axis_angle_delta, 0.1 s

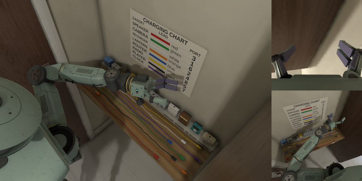R 617 -202 416, 38 -91 17, 89 30 -35, 120. Base. Camera 232 -410 960, 43 44 -79, 73 -69 1

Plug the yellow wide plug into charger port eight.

position: -2.2 -0.1 -0.9; rotation: 0.46 -0.74 -0.49 15.4
